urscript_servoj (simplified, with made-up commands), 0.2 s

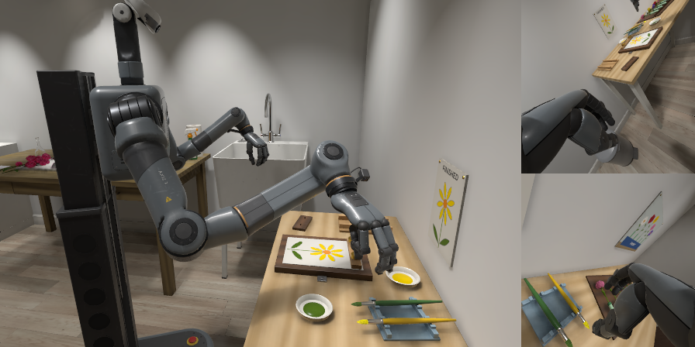R joints 13 38 -4 101 -11 -108 82, 515 -513 151, 2 -20 -98, 9 -98 20, 59, tips 17 9 124, 27 84 124, 6 85 125, -13 40 66. L joints 5 34 18 115 66 -98 -38, 491 362 140, 0 -1 -100, -64 77 -1, 14, tips 16 -31 124, 25 -62 125, 6 -62 125, -14 -62 121. Torso joints 665. Base. Camera 176 -990 487, 23 93 -28, 97 -24 -2
right: servoj([0.2233, 0.6626, -0.0714, 1.7570, -0.1835, -1.8870, 1.4283])
right: rq_move(98)
right: set_thumb([0.017, 0.009, 0.124])
right: set_index([0.027, 0.084, 0.124])
right: set_middle([0.006, 0.085, 0.125])
right: set_ring([-0.013, 0.040, 0.066])
left: servoj([0.0949, 0.5953, 0.3143, 2.0016, 1.1484, -1.7028, -0.6554])
left: rq_move(218)
left: set_thumb([0.016, -0.031, 0.124])
left: set_index([0.025, -0.062, 0.125])
left: set_middle([0.006, -0.062, 0.125])
left: set_ring([-0.014, -0.062, 0.121])
set_torso([0.665])
set_base([0.000, 0.000, 0.0000])

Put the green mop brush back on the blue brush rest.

halt
